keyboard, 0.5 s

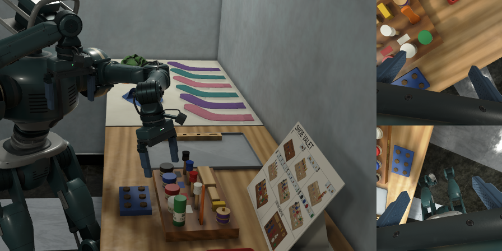R -293 461 1233, 0 100 0, -75 0 -66, 110. L -40 627 1197, 21 97 -15, -58 0 -81, 110. Base. Camera 859, 2 39 92, 100 -5 0

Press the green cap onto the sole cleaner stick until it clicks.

esc
